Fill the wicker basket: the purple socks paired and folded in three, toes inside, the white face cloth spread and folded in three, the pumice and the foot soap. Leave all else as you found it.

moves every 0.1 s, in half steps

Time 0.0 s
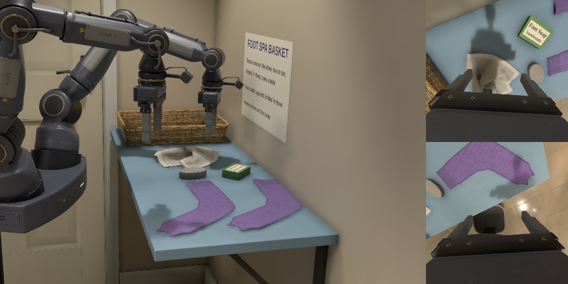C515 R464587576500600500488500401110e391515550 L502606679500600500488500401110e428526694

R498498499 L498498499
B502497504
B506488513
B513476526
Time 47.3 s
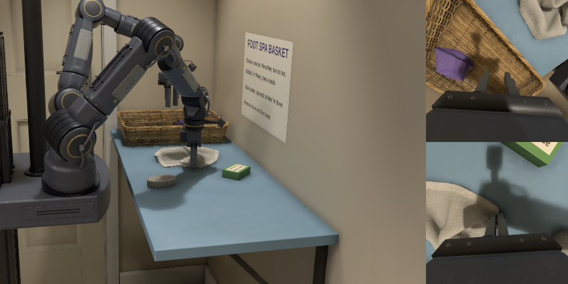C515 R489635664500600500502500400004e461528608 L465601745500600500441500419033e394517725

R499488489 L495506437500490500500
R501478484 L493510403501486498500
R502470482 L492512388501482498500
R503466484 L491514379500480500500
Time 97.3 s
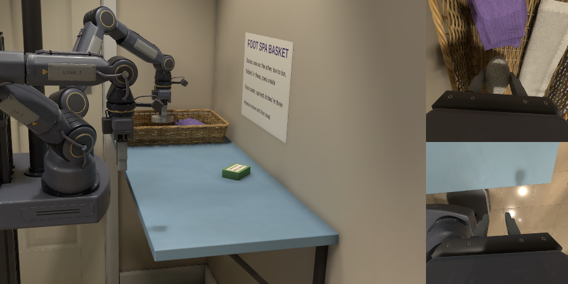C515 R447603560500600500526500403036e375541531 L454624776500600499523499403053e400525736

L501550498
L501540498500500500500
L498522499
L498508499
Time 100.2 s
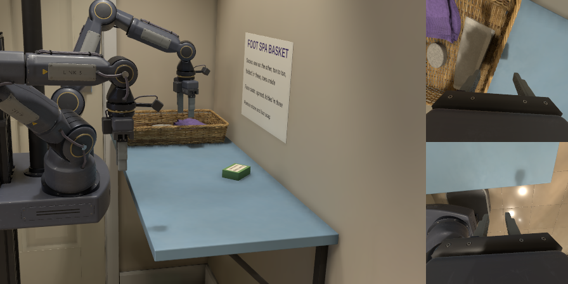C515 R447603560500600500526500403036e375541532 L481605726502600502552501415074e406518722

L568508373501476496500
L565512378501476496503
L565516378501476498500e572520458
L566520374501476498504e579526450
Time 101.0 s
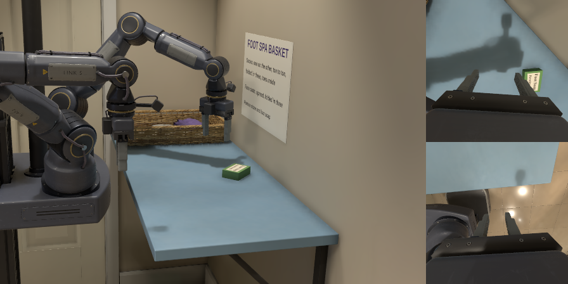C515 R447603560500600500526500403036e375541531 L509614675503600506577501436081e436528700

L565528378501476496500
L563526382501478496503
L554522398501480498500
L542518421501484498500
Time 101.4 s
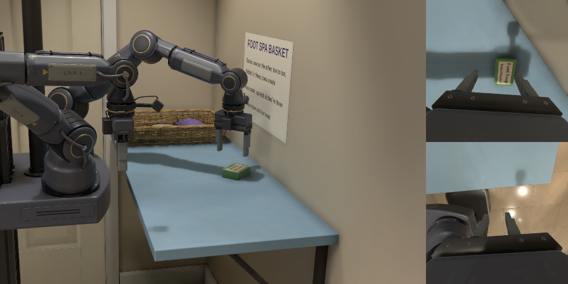C515 R448603560500600500526500403036e375541531 L521619653503600507586501449084e449541681

L522510457
L507502483499498497500
hold
hold
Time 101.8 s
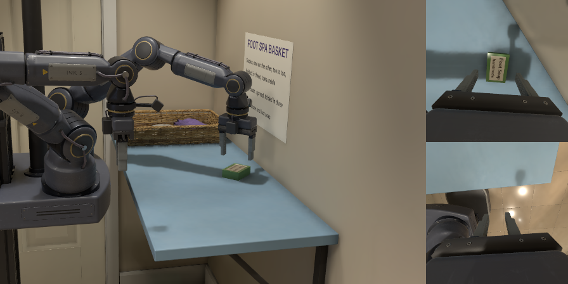C515 R447603560500600500526500403036e375541531 L523620649504600507587500451084e451545676

hold
hold
L497498503
L496498505
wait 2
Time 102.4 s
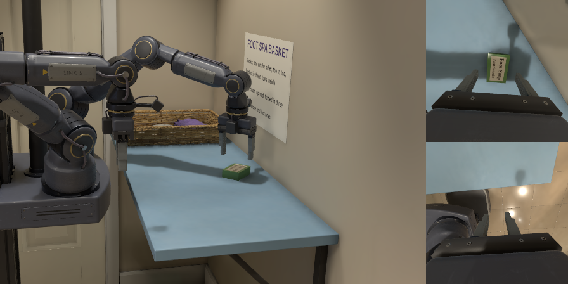C515 R447603560500600500526500403036e375541531 L523620649504600507587500451084e451545677

hold
L499520502
L499540502
L499550502
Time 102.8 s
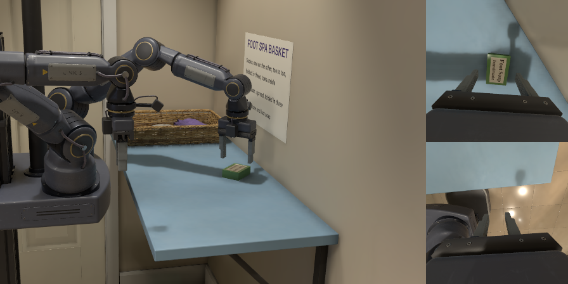C515 R447603560500600500526500403036e375541531 L523624649504600507587500451084e452546677

L497546501
L497542501
L499538504
L499524504
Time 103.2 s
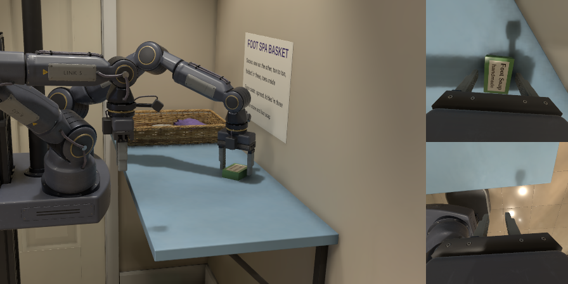C515 R447603560500600500526500403036e375541531 L523633649504600507587500451084e454549676

hold
hold
L498498499500500500497
hold
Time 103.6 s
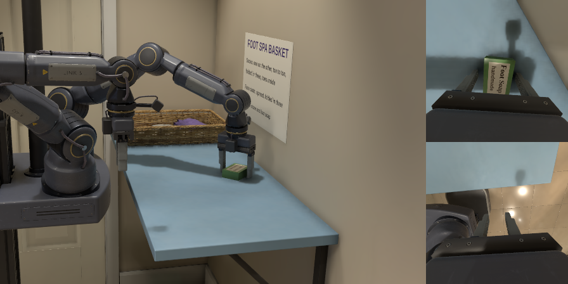C515 R447603560500600500526500403036e375541531 L523635649504600507587500451084e454550676

hold
L497498501500500500497
hold
L497498501500500500497
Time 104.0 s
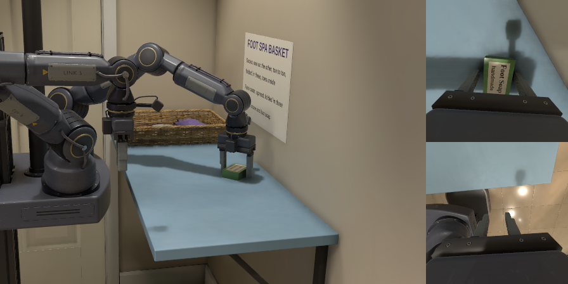C515 R447603560500600500526500403036e375541531 L523635649504600507587500451075e454550676

hold
L497498501501500498497
hold
L499498502500500500497
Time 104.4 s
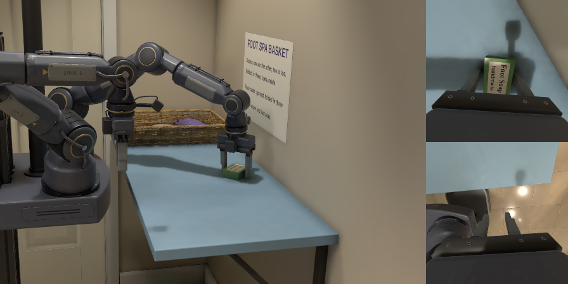C515 R447603560500600500526500403036e375541531 L523635649504600508587500451069e454549676

hold
L497498501500500500497
hold
L497498501498500499497
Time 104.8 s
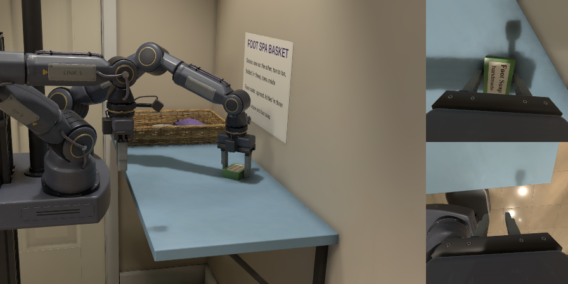C515 R447603560500600500526500403036e375541531 L523635649504600508587500451063e454549676

hold
L499498502500500500497
L498498499
L498498499500500500497
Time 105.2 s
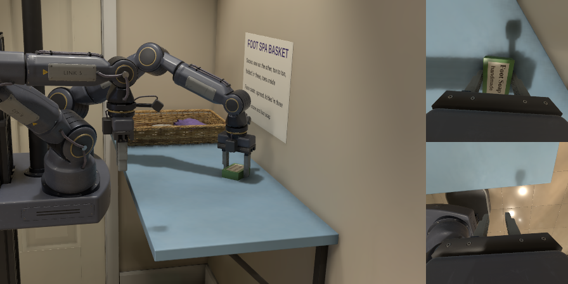C515 R447603560500600500526500403036e375541531 L523635649504600507587500451058e454550676

hold
L497498501500500500497
hold
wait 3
L490474511e492482518
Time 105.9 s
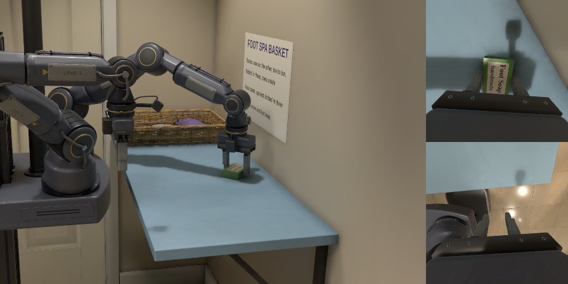C515 R447603560500600500526500403036e375541531 L523635649504600507587500451058e454550676

L482446524
L474422536
L468414540500502500500
L461416550500508500500
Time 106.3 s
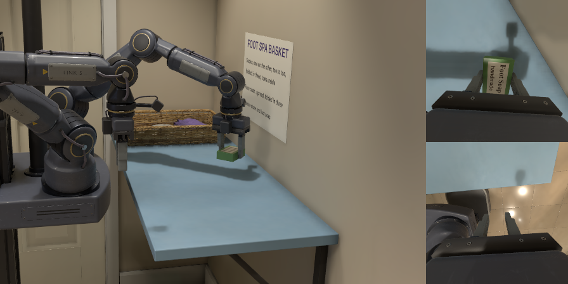C515 R447603560500600500526500403036e375541531 L518619656504600507586500450058e448540683

L451428562500516500500
L436444582500528500500
L424458597500538500500
L417472606499544502500
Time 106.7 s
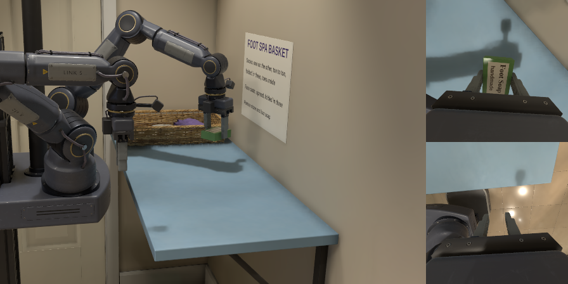C515 R447603560500600500526500403036e375541531 L505609673506600506574500433058e435526696

L414478611499550502500
L414482611500552500500
L414484609500550500500
L414486609500546500500
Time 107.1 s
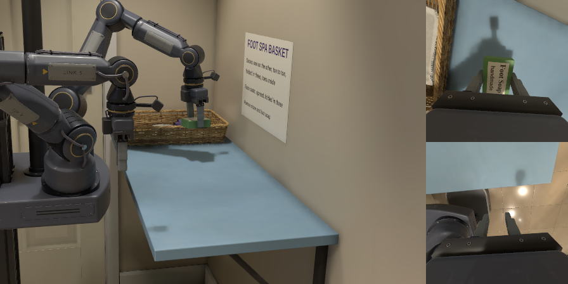C515 R447603560500600500526500403036e375541531 L487606696508600503546499411058e416518712

L414486611499542502500
L412488610502534501500
L412492610502524501500
L414494611500514500500
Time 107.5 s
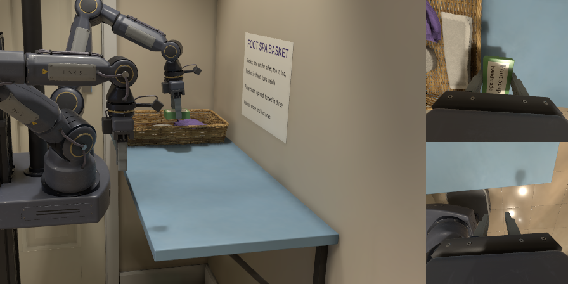C515 R447603560500600500526500403036e375541531 L470604718509600502525500403058e395514719

L414496611499508502500
L414498611
L414500609
L414498611
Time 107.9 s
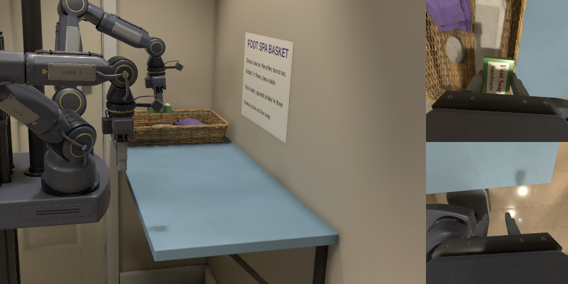C515 R447603560500600500526500403036e375541531 L452604741508600501523499403058e381513718

L416500610
L416504610
L417514606
L431536589
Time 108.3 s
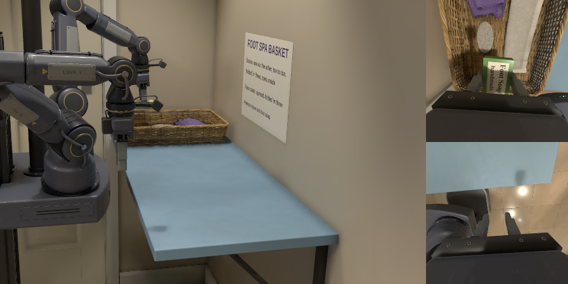C515 R447603560500600500526500403036e375541531 L435606763508600501523499403058e376512717

L449560568
L472580535
L487590513
L498580499
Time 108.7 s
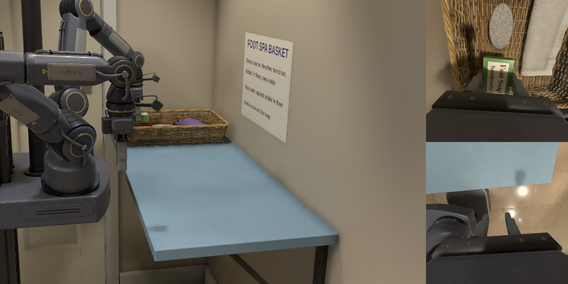C515 R447603560500600500526500403036e375541531 L430622770508600501523499403058e383515723

L501564498500500500520
L501550498
L498540499
L500522500
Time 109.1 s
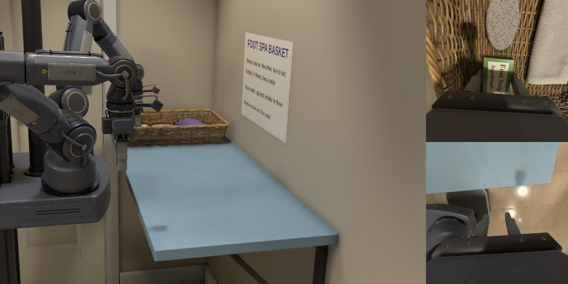C515 R447603560500600500526500403036e375541531 L430632770508600501523499403069e389518728

hold
hold
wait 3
L498500499
L498496499
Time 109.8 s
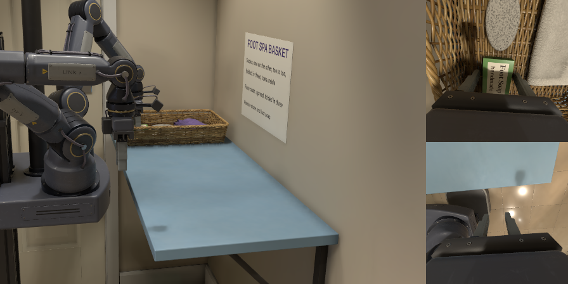C515 R447603560500600500526500403036e375541531 L430633770508600501523499403078e389518729

L498474499
L500448500
L500420500
L499404497
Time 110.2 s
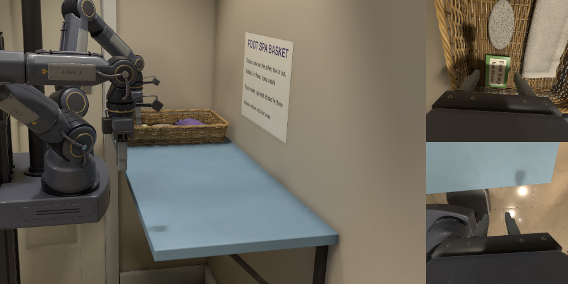C515 R447603560500600500526500403036e375541531 L430621770508600502523500403078e384515724

L499394485
L498394466499498502500
L496414434
L492440407499498504500
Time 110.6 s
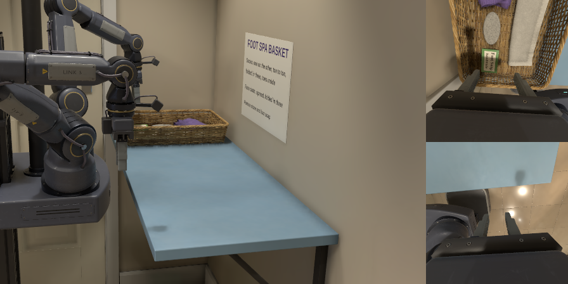C515 R447603560500600500526500403036e375541531 L429602760507600502524500403078e373512714

L491464390498498506500
L494476389498498506500
L493482384498498506500
L493482386
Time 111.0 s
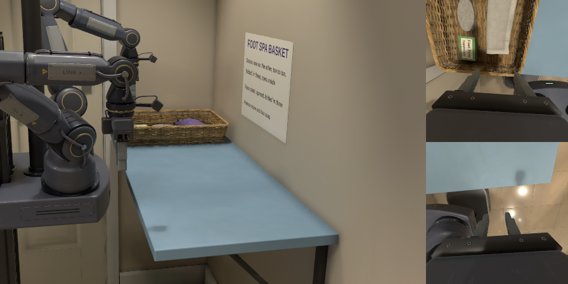C515 R447603560500600500526500403036e375541531 L428596737504600502526501403078e360512707

L493482386496500505500e459510476
L493482386496498505500e468510481
L493484397496498505500
L495486412
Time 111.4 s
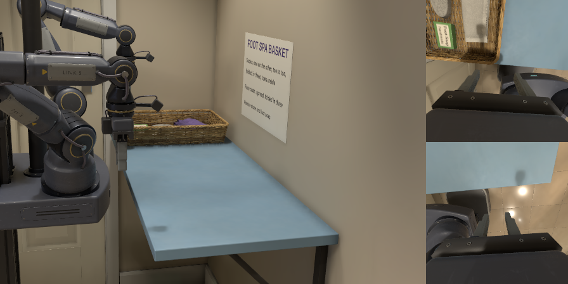C515 R447603560500600500526500403036e375541532 L426593715501600501526501404078e352514703

L498492447497500501500
L499498479
hold
hold
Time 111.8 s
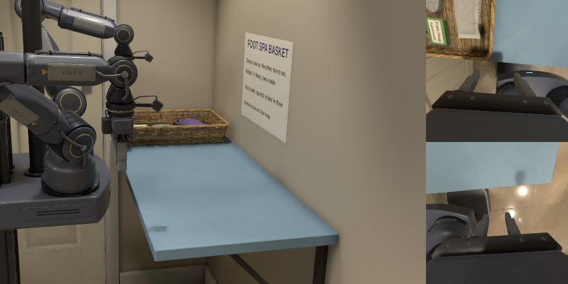C515 R447603560500600500526500403036e375541532 L426592711500600500527500404078e350515703

hold
hold
L502500501
L504502499
hold
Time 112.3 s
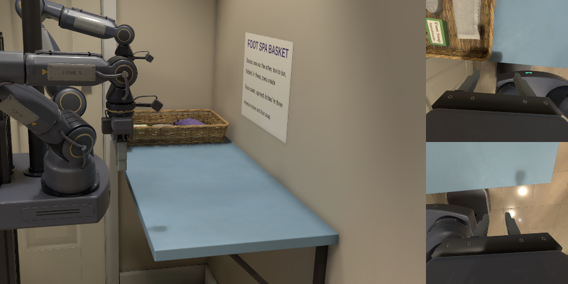C515 R447603560500600500526500403036e375541531 L427592710500600500527500404078e351515703

hold
hold
hold
hold
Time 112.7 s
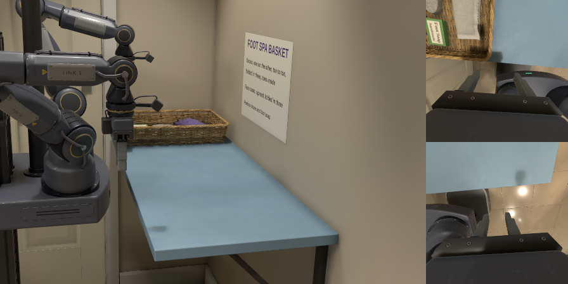C515 R447603560500600500526500403036e375541531 L427592710500600500527500404078e351514703

hold
hold
hold
hold
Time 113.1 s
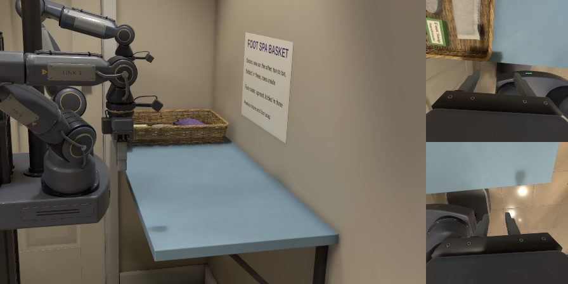C515 R447603560500600500526500403036e375541531 L427592710500600500527500404078e351514703

done
